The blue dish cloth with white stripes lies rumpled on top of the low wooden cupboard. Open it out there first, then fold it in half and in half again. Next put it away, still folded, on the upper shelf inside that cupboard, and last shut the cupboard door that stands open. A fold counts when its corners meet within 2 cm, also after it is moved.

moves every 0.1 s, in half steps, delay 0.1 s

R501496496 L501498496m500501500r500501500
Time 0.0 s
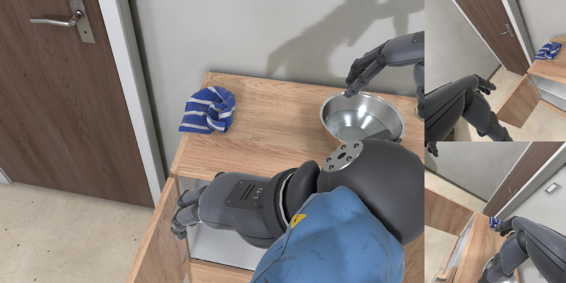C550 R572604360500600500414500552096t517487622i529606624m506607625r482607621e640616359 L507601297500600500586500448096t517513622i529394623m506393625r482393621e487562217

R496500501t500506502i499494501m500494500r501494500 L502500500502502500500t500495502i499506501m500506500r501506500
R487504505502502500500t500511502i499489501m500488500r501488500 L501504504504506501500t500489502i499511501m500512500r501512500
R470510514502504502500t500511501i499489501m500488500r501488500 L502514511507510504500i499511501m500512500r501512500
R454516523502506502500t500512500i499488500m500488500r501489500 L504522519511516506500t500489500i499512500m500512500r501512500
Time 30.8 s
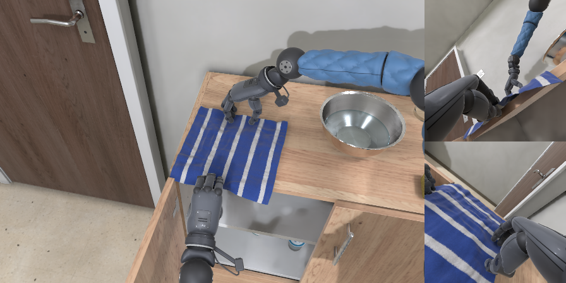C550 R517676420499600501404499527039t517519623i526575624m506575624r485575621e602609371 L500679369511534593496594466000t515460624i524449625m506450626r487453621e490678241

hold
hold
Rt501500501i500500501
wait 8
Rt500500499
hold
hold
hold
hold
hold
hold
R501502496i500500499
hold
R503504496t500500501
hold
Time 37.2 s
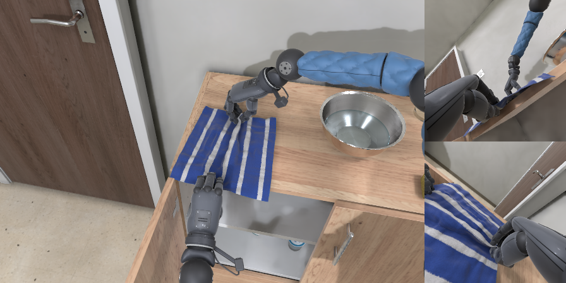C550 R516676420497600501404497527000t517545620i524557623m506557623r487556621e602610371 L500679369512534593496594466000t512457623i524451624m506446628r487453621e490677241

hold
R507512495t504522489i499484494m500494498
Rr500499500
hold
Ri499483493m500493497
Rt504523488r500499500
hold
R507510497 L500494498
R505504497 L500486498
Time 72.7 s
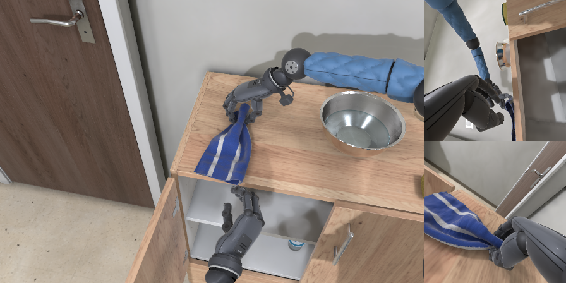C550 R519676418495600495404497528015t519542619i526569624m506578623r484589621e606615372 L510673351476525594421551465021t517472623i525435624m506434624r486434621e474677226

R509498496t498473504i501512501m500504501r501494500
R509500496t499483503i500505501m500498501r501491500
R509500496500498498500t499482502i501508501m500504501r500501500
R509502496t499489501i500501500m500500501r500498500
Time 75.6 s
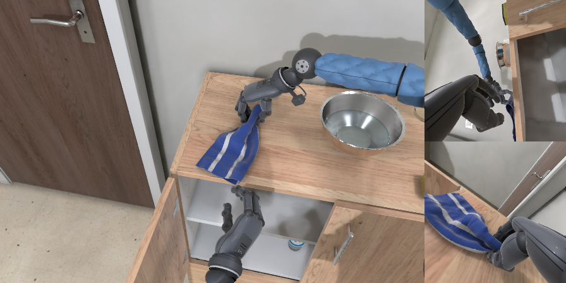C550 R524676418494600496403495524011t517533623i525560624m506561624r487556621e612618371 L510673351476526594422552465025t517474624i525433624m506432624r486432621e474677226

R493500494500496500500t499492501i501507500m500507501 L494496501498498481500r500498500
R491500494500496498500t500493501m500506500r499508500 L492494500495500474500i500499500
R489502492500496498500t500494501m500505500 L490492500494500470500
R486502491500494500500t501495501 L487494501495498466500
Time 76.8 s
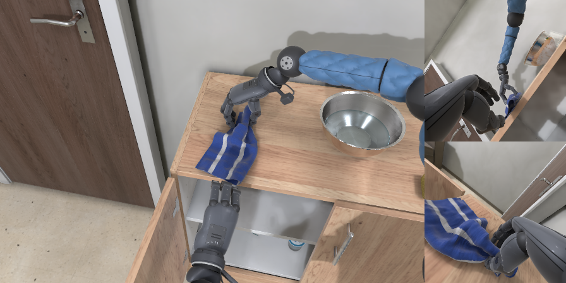C550 R515676416495600495401496514030t517522624i525568625m506568624r486568621e603616373 L504672353500547588472585455031t517477623i526429624m506429624r485429621e478681226

R487502493502494500500t501507499 L488496500494498470500
R489502494 L492496498497500477500
R493502494500498502500t500505500 L496496499497500483500
L498496500498500491500
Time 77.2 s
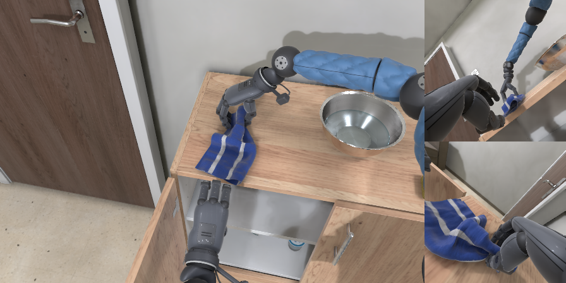C550 R513676416496600495401496511025t518526623i525568625m506568624r486568621e600615373 L502672353510550586490587451031t517477623i526429624m506429624r485429621e479682226

Rt499503500
R499502496 L498498498
hold
hold
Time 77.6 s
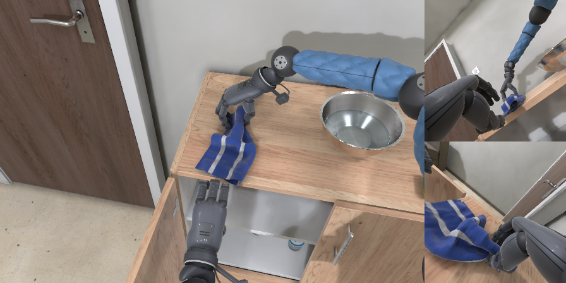C550 R512676415495600494401496511025t518527624i525568625m506568624r486568621e599616373 L501672353511550586493586450031t517477623i526429624m506429624r485429621e478682226

Rt499502499 L507498507498502500500t500496500i500504500m500504500r500504500
L512498519496504499500t500495500r500505500
Rt499501500 L520498531492506500500i500504500m500504500
L523498535489508502500t500497499i500501500m500501500
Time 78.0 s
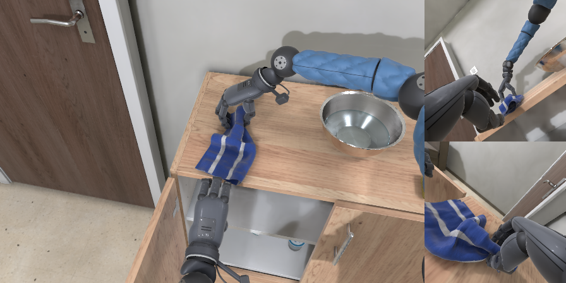C550 R512676415495600494401496511025t517527623i525568625m506568624r486568621e599616373 L504672357514553584491585448023t517473623i525433624m506433624r486433621e478677230

L519496535492506500500t501489497i500506499m500503499
Rt499501500 L514496530494504501500t500499500i500501500m500501500
L511498525t501492499i500505499m500502500
Rt499500500 L510498522t499506502i500498501m500500501
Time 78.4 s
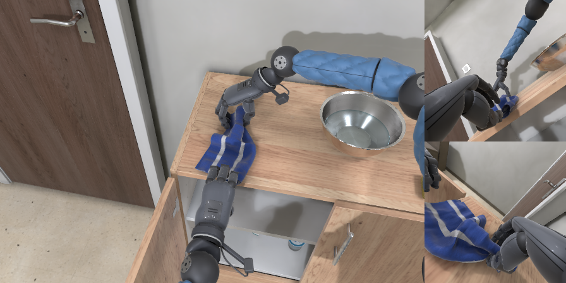C550 R512676415495600494401496511025t517527624i525568625m506568624r486568621e599616373 L507672364516557580489582444015t517467622i525436624m506435624r486434621e478671237

L508498522
R500502498 L508496522t499506501
L508496522
Rt498500500 L506496520
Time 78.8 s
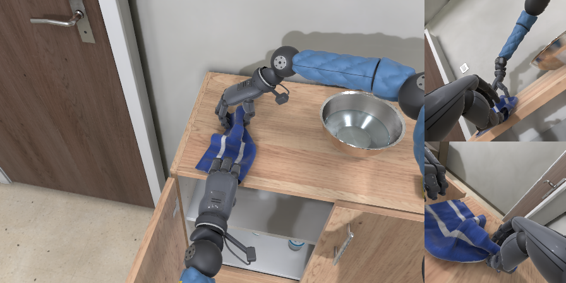C550 R512676415495600494401496511025t517526624i525568625m506568624r486568621e599616373 L509672369516557580489582444020t517472624i525435625m506435625r486434621e482668242

L504496519
L498496518500498500500
L492492517498494500500
Rt498499500 L485490513496492499500
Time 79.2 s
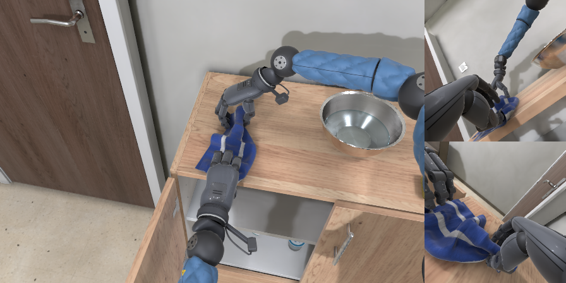C550 R512676415495600494401496511025t517526624i525568625m506568624r486568621e599616373 L509672374516558580489582443021t516472623i525435625m506435625r486434621e485665246

L482492510496492501500
L482492510496492501500
L482492510498492502500
L480494510498492502500
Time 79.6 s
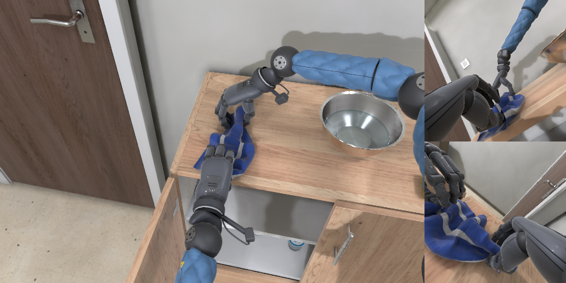C550 R512676415495600494401496511026t517526624i525568625m506568624r486568621e599615373 L504671378510560579493580440021t516472623i525435625m506435625r486434621e487662249

L478494508496494501500
L480494508496494499500
L480494508496494499500
L480494508498494502500
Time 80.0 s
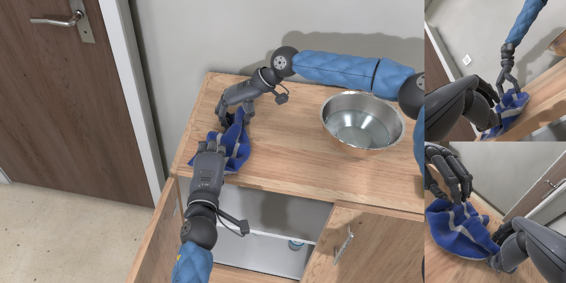C550 R512676415495600494401496511026t517526624i525568625m506568624r486568621e599615373 L500671380507563578496578438021t516472623i525435625m506435625r486434621e487659251

L483494505498494502500
L489496502
Rt497499500 L496496499500498500500
hold
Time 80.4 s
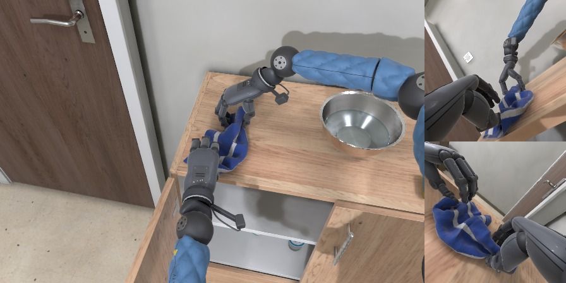C550 R512676415495600494401496511026t517526624i525568625m506568624r486568621e599615373 L496670382504564577497577436021t516472623i525435625m506435625r486434621e488656252

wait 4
Rt499499500 L503498496
hold
hold
hold
R503500496502500500500t499492500i501506500m500506500r499506500 L506498493
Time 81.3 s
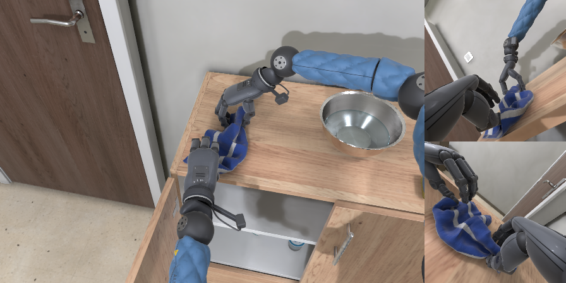C550 R512676415495600494401496511026t516526623i525568625m506568624r486568621e599615373 L496670382504564577497577436021t516472623i525435625m506435625r486434621e489657252

R503500496504498501500t500485499i501512500m500511500r499511500 L509498488500502500500
R503498496504498501500t500481499i501512500m500512500r499512500 L514498482502504500500
R503496496506500501500t500482499 L517500479502504500500
R501494496506500501500t500487500 L517502479502504500500
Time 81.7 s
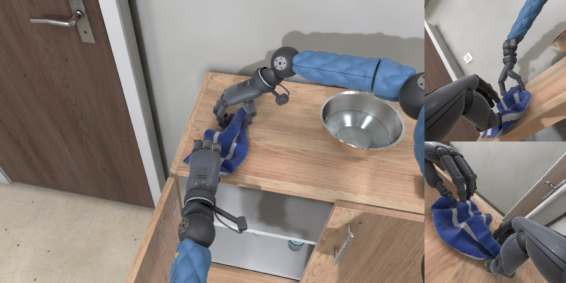C550 R512676416495600497401495510050t516513623i526579625m506579624r485579621e600615373 L499671379505563577496577437021t516472623i525435625m506435625r486434621e487660250

R501492494506500501500 L519498477502506500500
R501486496t501500501 L518498473502506500500
R501482496504500501500t501507501 L519498467502504498500
R502478498t501508501 L516498462502504498500
